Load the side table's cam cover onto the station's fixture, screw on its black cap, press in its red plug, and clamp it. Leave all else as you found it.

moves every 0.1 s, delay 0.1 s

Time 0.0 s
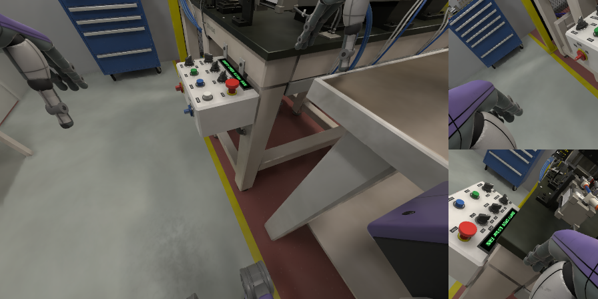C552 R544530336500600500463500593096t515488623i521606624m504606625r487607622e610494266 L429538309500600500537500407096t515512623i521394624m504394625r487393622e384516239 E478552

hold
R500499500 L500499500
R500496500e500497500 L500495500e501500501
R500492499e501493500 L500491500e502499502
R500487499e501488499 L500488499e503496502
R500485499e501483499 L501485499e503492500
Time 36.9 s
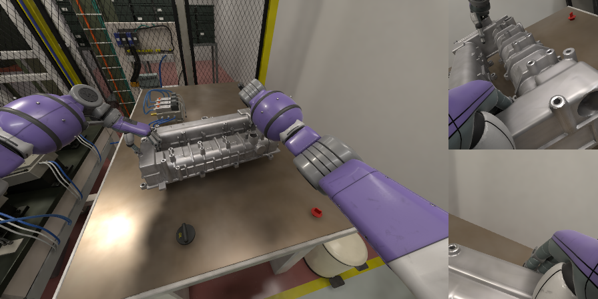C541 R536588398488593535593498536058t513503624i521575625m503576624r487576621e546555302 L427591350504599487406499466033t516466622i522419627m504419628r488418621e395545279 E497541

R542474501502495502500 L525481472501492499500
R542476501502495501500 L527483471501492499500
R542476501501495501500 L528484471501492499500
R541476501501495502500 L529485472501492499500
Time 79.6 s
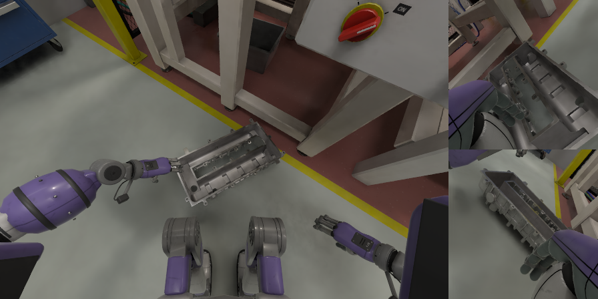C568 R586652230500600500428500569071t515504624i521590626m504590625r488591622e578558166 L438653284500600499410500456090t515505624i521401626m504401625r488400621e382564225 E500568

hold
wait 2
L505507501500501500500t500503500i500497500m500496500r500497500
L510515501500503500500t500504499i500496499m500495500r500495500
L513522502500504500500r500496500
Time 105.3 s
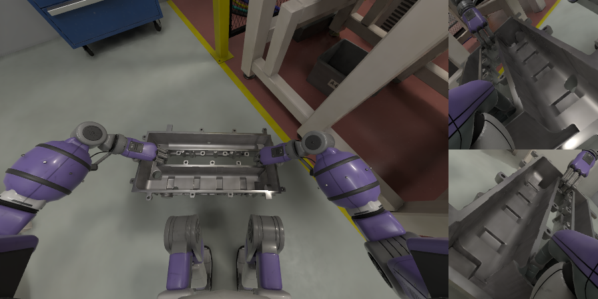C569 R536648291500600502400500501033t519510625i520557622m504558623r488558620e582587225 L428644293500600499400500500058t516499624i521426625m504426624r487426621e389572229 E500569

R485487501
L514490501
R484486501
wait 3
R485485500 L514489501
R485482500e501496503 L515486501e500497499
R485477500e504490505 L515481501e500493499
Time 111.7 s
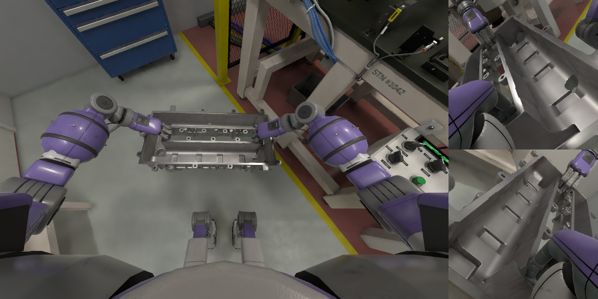C569 R536650317499600503400499500033t519509625i520557622m504558622r488558620e584586252 L428645319500600500400500500058t516499624i521427625m504426624r487426621e398580252 E500569

R482463501e496479503 L516468502e503480500
R482463501502499499500e496478503 L515469502e503480500
R482463501e496478503 L516469502e504479500
R482462501e496477503 L516467502e504478500
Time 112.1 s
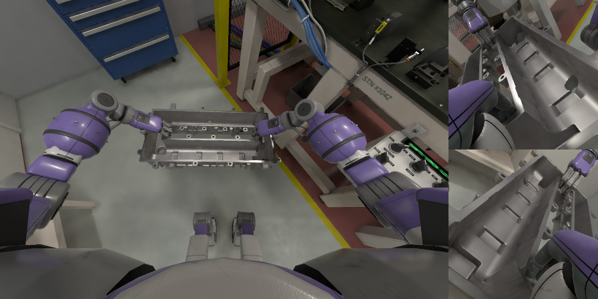C569 R536650320500600503400500500033t519509625i520557622m504558622r488558620e584586254 L428645321500600500400500500058t516499624i521427625m504426624r487426621e399580254 E500569

R482462501e495477503 L516467502e504478500
R482463501e494477503 L516468502502500500500e504478500
R482464501e494476503 L516469502e505478500
R482465500e494476503 L516469502e506478500
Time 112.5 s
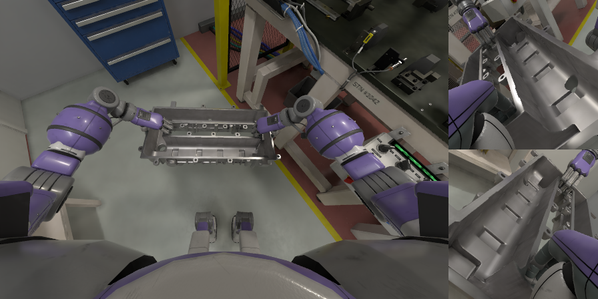C569 R536650324500600504400500500033t519509625i520557622m504558622r488558620e583586257 L428645325500600500400500500058t516499624i521427625m504426624r487426621e400581257 E500569

R482466500e493476502 L515470502e507478500
R482467500e491476502 L515471501501500500500e508477500
R482471499e489476502 L516475500e510478501
R482476498500499500500e488479501 L516480500e511480501
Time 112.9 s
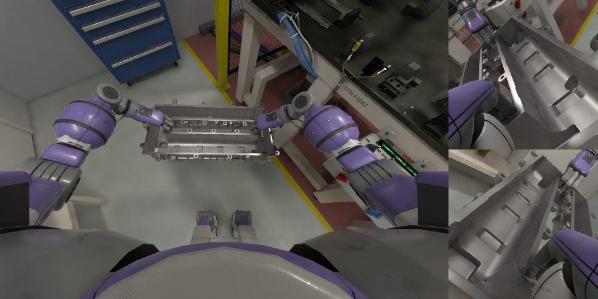C569 R536652328500600504400500500033t519509625i520557622m504558622r488558620e581586262 L428647329500600500400500500058t516499624i521427625m504426624r487426621e402581262 E500569

R482481498e490487502 L516485500500500500500e509488500
R482487498e494496501 L516490500e506497500
R482487500500499499500 L516492500
hold
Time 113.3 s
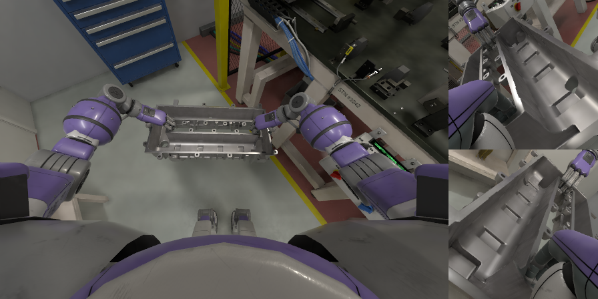C569 R536657330499600502400499501033t519509625i520557622m504558622r488558620e578586265 L428651331500600498400500500058t516499624i521427625m504426624r487426621e405581266 E500569

R482482503
hold
hold
hold
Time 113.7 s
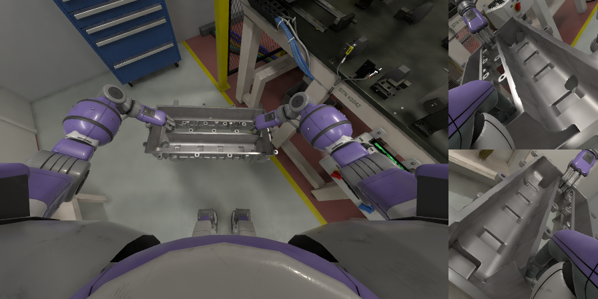C569 R536656330500600501400500500033t519509625i520557622m504558622r488558620e578586265 L428651331500600499400500500058t516499624i521427625m504426624r487426621e405581266 E500569

hold
R482482503 L516487504
R482480504 L516485505
R482476505 L516481506
R482474505 L516478506
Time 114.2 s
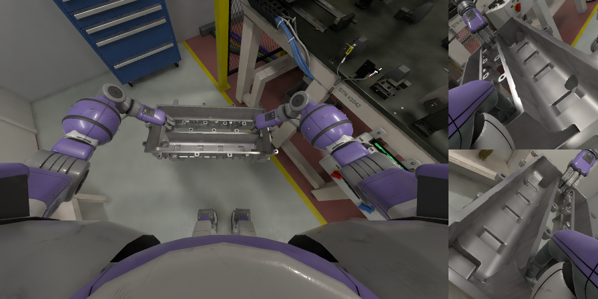C569 R536655330500600501400500501033t519509625i520557622m504558622r488558620e578585265 L428650332500600499400500500058t516499624i521427625m504426624r487426621e405581266 E500569

R482471505 L516475507
R482468506 L516473507
R482465507 L516470508
R482462507 L515467508
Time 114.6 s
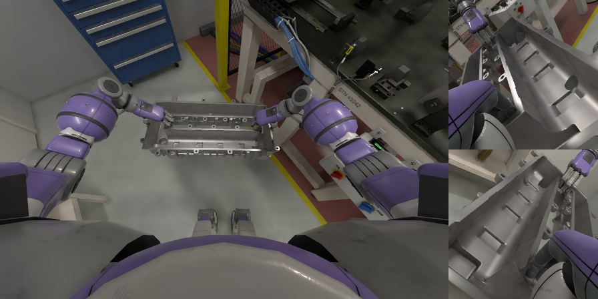C569 R536649332500600502400500501033t519509625i520557622m504558622r488558620e580584266 L428644333500600499400500500058t516499624i521427625m504426624r487426621e404580266 E500569

R482460507 L516464509
R482457508 L516461509
R482456508 L516460510
R482456508 L515460510
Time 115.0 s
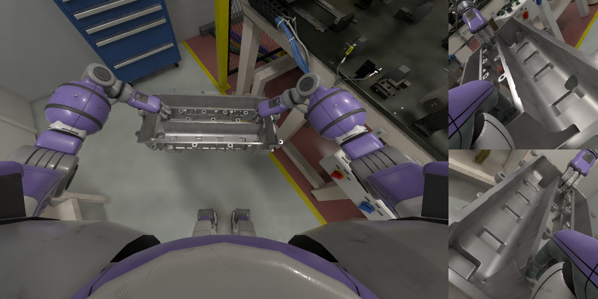C569 R536639335500600502400500501033t519509625i520557622m504558622r488558620e582582268 L428634336500600499400500500058t516499624i521427625m504426624r487426621e402577267 E500569

R483456508 L515460509
R483456507 L515461509
R483455507 L515460509
R483455507 L515460509
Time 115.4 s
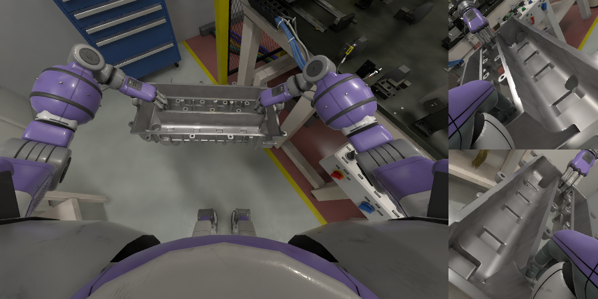C569 R536627338500600501400500501033t519509625i520557622m504558622r488558620e584579271 L428622339500600498400500500058t516499624i521427625m504426624r487426621e400574270 E500569

R483456507i500486494r500499500 L515460508
R484456507 L515459509
R484456506 L515460508
R484455506r500500501 L514460508
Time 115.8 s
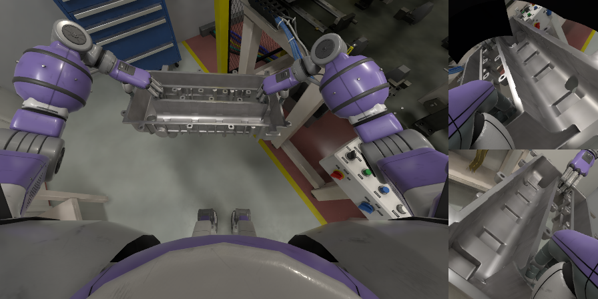C569 R536616341500600501400500501033t519509625i520556622m504558622r488558620e584575274 L428611342500600498400500500058t516500624i521427625m504426624r487426621e399570273 E500569

R484456506 L514460508
R484456506r500502501 L514460508
R485456506r500504501 L514460508
R485455506 L514459507
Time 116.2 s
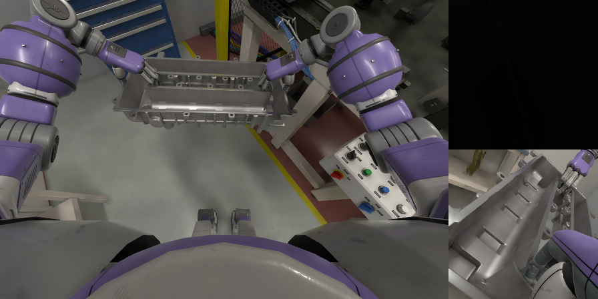C569 R536604344499600501400499501033t519509625i520556622m504558622r488559621e585571279 L428599345500600498400500500058t516500624i521427625m504426624r487426621e399566278 E500569

R485456505r500501500 L514459507
R485456505r500497499 L514460508
R485458504r500496499 L514462507
R485460504 L514464506
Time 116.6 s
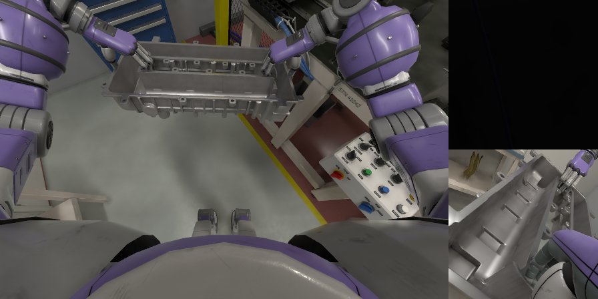C569 R536592347499600501400499501033t519509625i520556622m504558622r488560621e584567284 L428587348500600498400500499058t516500624i521427625m504426624r487426621e399561282 E500569

R485464503r500502500 L513467505
R485466502r500504501 L513470504
R486469501r500502500 L513473503
R486471500r500497499 L514475503
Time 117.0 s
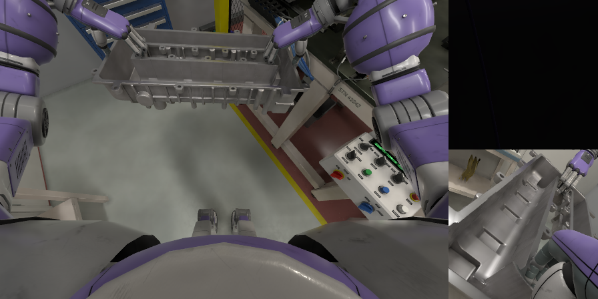C569 R536584349499600501400499501033t519509625i520556622m504558622r488561621e583563287 L428579350500600498400500499058t516500624i521427625m504426624r487426621e400557286 E500569

R486475499r500495498 L514478502
R486478499 L513481502
Rr500501500 L513484501
R486482498 L513486500
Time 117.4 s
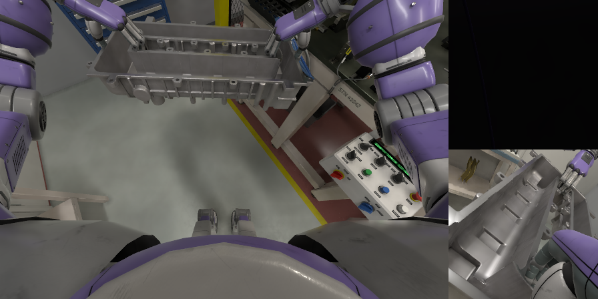C569 R536580350499600501400499501033t519509625i520556622m504558622r488558620e583561289 L428576351500600498400500499058t516500624i521427625m504426624r487426621e401554288 E500569

hold
Rr500498500
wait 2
Rr500502501 B499500499
B497498494
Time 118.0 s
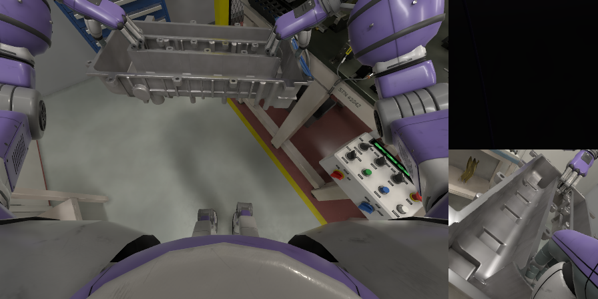C569 R536580350499600501400499501033t519509625i520556622m504558622r488558620e583560289 L428575351500600498400500499058t516500624i521427625m504426624r487426621e401554288 E500569

B495494486
B491490478
B488488471
B484485463
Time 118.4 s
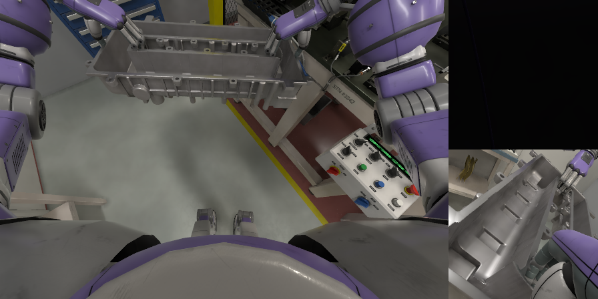C569 R536580350499600501400499501033t519509625i520556623m504558622r488560621e583560289 L428576351500600498400500499058t516500624i521427625m504426624r487426621e401554288 E500569

B481482456
B478479450
B476477444
B473475437
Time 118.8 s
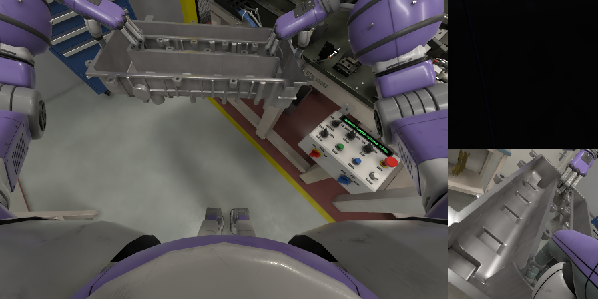C569 R536580350499600501400499501033t519509625i520556623m504558622r488560621e583560289 L428575351500600498400500499058t516500624i521427625m504426624r487426621e401554288 E500569

B471473433
R486484496 B469471429
Rr500501500 B467470424
B465469420
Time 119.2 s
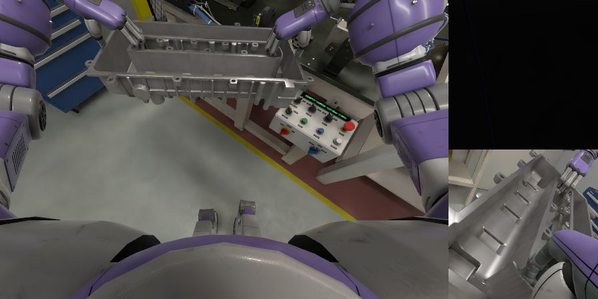C569 R536580350499600501400499501033t519509625i520556623m504558622r488560621e583560289 L428576351500600498400500499058t516500624i521427625m504426624r487426621e401554288 E500569

B463467417
Rr500498499 B462466415
B463466416
R485484496 B462467415
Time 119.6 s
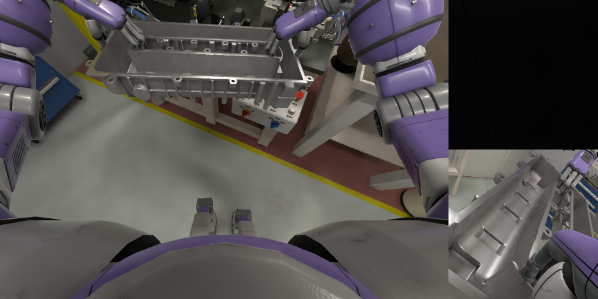C569 R536580350499600501400499501033t519509625i520556623m504558622r488560621e582560289 L428575351500600498400500499058t516500624i521427625m504426624r487426621e400554288 E500569

B461466413
B463467415
B463467416
B465468419
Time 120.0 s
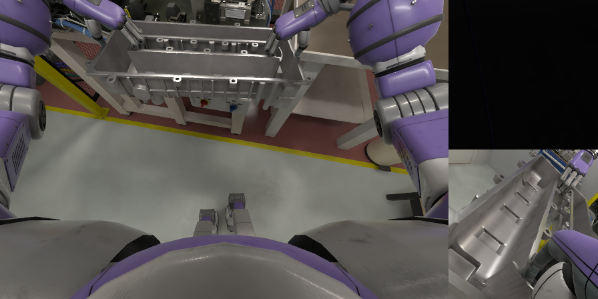C569 R536580350499600501400499501033t519509625i520556623m504558622r488559620e583560289 L428575351500600498400500499058t516500624i521427625m504426624r487426621e401554288 E500569

B466469422
B468471427
B470472431
B472474436
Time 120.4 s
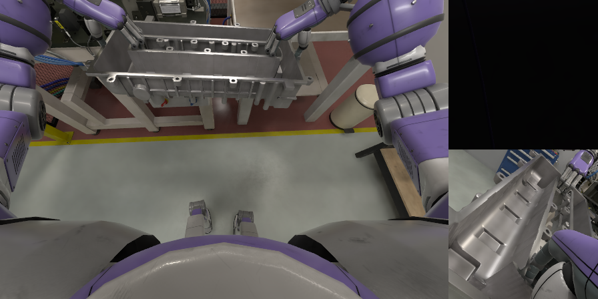C569 R536580350499600501400499501033t519509625i520556623m504558622r488559620e582560289 L428575351500600498400500499058t516500624i521427625m504426624r487426621e400554288 E500569

B475476442
R484485497 B477478446
B480481452
B483484460
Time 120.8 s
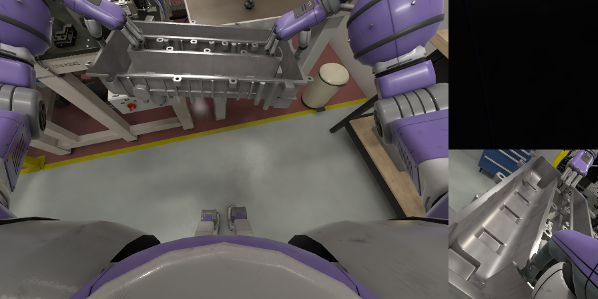C569 R536580350499600501400499501033t519509625i520556623m504558622r488559620e583560289 L428575351500600498400500499058t516500624i521427625m504426624r487426621e401554288 E500569

B486486467
B489489475
B493493483
B496496491
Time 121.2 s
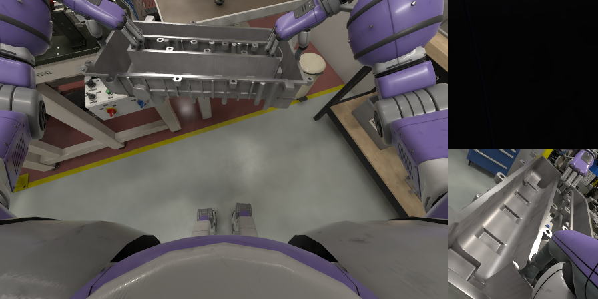C569 R536580350499600501400499501033t519509625i520556622m504558622r488559620e582561289 L428575351500600498400500499058t516500624i521427625m504426624r487426621e400554288 E500569

B500498497
B504498501
B508496502
B513493503
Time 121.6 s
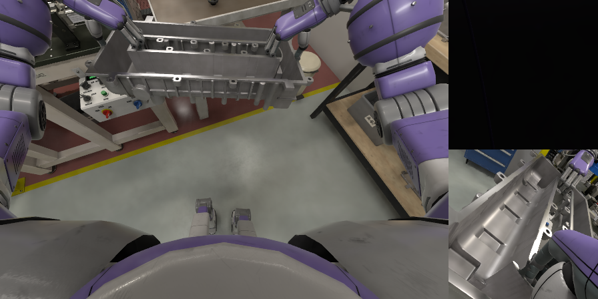C569 R536580350499600501400499501033t519509625i520556623m504558622r488559620e583561289 L428575351500600498400500499058t516500624i521427625m504426624r487426621e401554288 E500569

B518489504
B523486505
B527484506
B531482508
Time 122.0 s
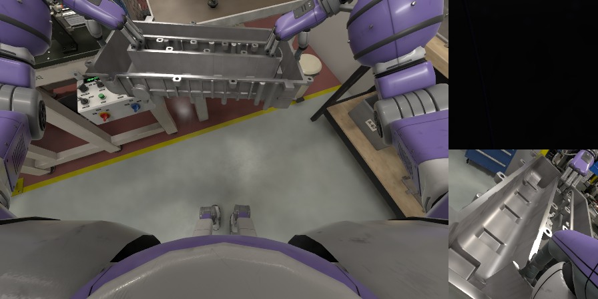C569 R536580350499600501400499501033t519509625i520556623m504558622r488559620e583561289 L428575351500600498400500499058t516500624i521427625m504426624r487426621e401554288 E500569

B535480509
B539478510
B543476510
B547474511
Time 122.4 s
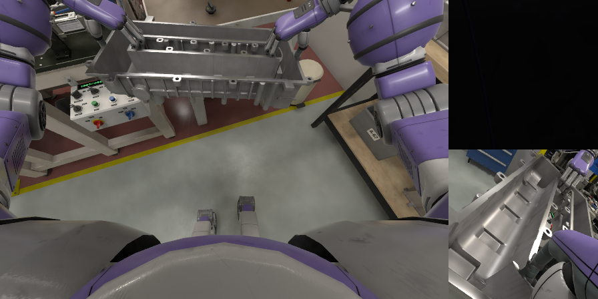C569 R536580350499600501400499501033t519509625i520556623m504558622r488559620e583561289 L428575351500600498400500499058t516500624i521427625m504426624r487426621e401554288 E500569

B550472512
B553471513
B556469514
B558467514
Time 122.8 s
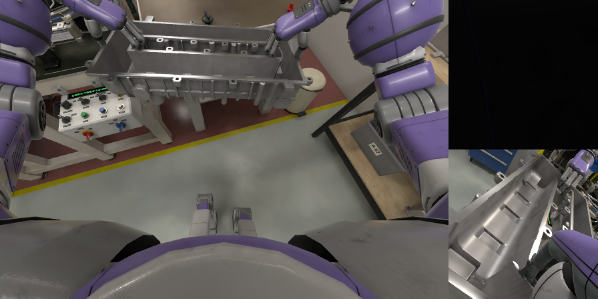C569 R536580350499600501400499501033t519509625i520556623m504558622r488559620e583561289 L428575351500600498400500499058t516500624i521427625m504426624r487426621e401554288 E500569

B560466515
B562465515
B563465515
B566464516
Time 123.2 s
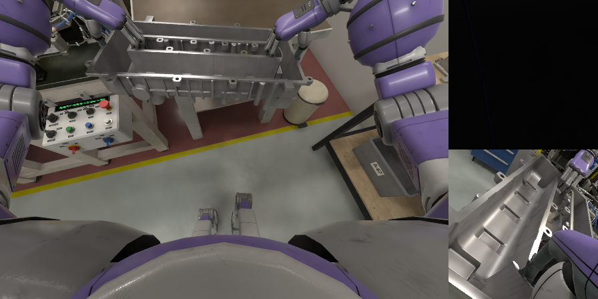C569 R536581350499600501400499501033t519509625i520556623m504558622r488559620e583561289 L428575351500600498400500499058t516500624i521427625m504426624r487426621e400554288 E500569

B566464516
B567463516
B568462517
B566463516
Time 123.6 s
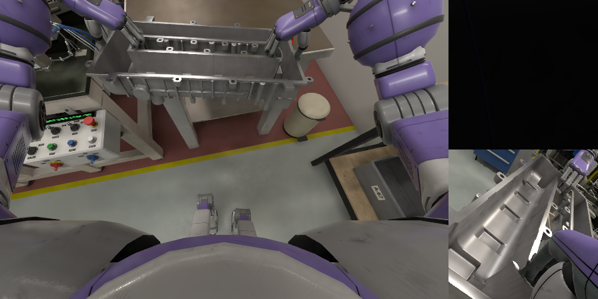C569 R536580350499600501400499501033t519509625i520556623m504558622r488559620e583561290 L428575351500600498400500499058t516500624i521427625m504426624r487426621e401554288 E500569

B566463516
B566463516
B564464516
B564464516
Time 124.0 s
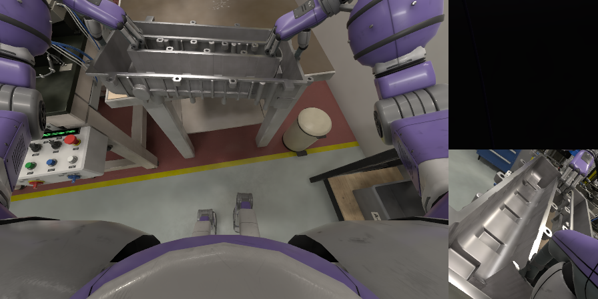C569 R536580350499600501400499501033t519509625i520556623m504558622r488559620e583561289 L428575351500600498400500499058t516500624i521427625m504426624r487426621e401554288 E500569

B563465516
B560467514
B558468514
B555469513
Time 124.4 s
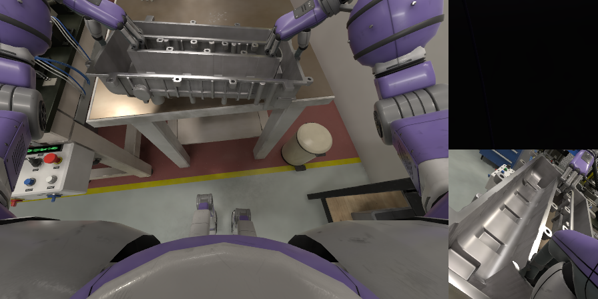C569 R536581350499600501400499501033t519509625i520556623m504558622r488559620e582561289 L428575351500600498400500499058t516500624i521427625m504426624r487426621e400554288 E500569

B552471513
B549473512
B545475511
B543476510
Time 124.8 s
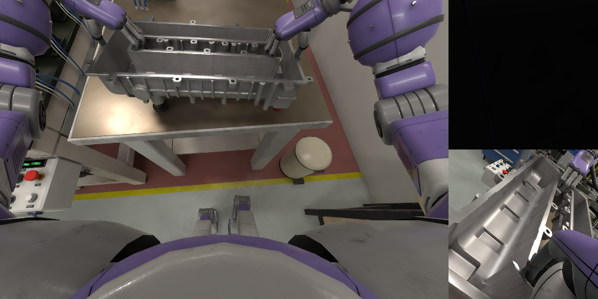C569 R536581350499600501400499501033t519509625i520556623m504558622r488559620e582560289 L428575351500600498400500499058t516500624i521427625m504426624r487426621e400554287 E500569

B539478509
B535480509
B530483508
B526485507
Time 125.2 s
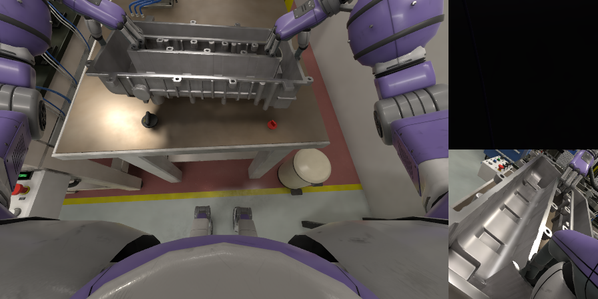C569 R536581350499600501400499501033t519509625i520556623m504558622r488559620e582560289 L428576351500600498400500499058t516500624i521427625m504426624r487426621e400554287 E500569

B522487505
L513488499 B517490504
B512493503
B507496502
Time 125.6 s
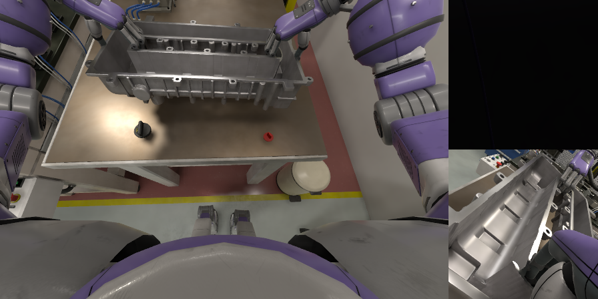C569 R536581350499600501400499501033t519509625i520556623m504558622r488559620e582561289 L428575351500600498400500499058t516500624i521427625m504426624r487426621e400554288 E500569

hold
hold
hold
hold
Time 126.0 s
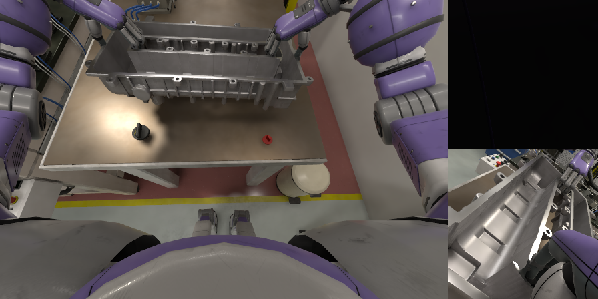C569 R536580350499600501400499501033t519509625i520556623m504558622r488559620e583561289 L428575351500600498400500499058t516500624i521427625m504426624r487426621e401554288 E500569

hold
R486484498
R486486498 L513490500
R486489498 L513493501
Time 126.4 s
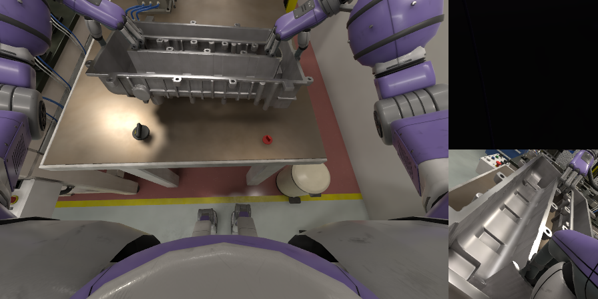C569 R536580350499600501400499501033t519509625i520556623m504558622r488559620e583561289 L428575351500600498400500499058t516500624i521427625m504426624r487426621e401554288 E500569

R486493499 L513496501
R486495500 L513498502
R486497500 L513501502
R486499500 L513503503
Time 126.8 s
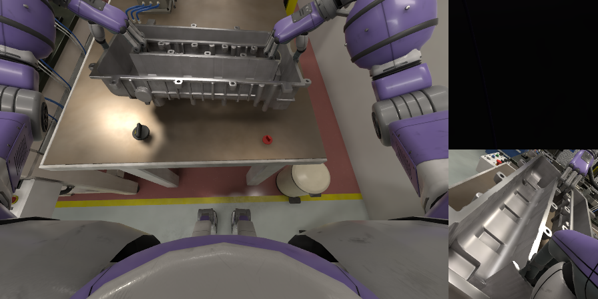C569 R536583351499600501400499501033t519509625i520556623m504558622r488559620e582561289 L428578352500600498400500499058t516500624i521427625m504426624r487426621e401555288 E500569

R486502501 L513505503
R486503501 L514507504
R486503502 L514507504
R485502501 L513505504
